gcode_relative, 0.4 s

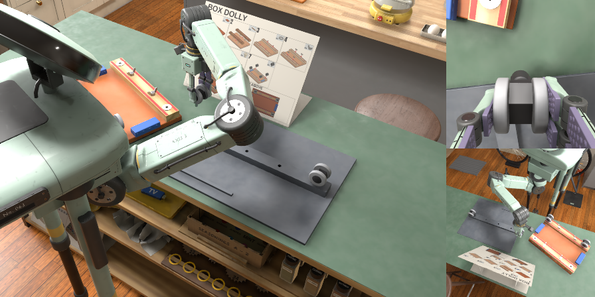R 633 132 1018, 0 -3 -100, 99 15 0, 42. Base. Camera -90 -764 1894, 49 53 -69, 75 -66 2

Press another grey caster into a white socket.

G91 G1 X-9.8 Y109.0 Z4.0 A-0.6 B-0.1 C-3.5 S27.5
